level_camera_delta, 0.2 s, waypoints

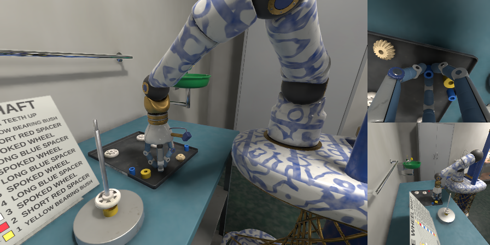R -72 318 478, 1 100 -1, -76 0 -65, 12, tips 0 -14 146, 11 7 146, -13 8 146. Base. Camera 338, 0 34 94, 100 -1 0

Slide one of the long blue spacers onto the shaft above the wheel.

R500482500500500501488t500515493i482489489m517490489 B501500500
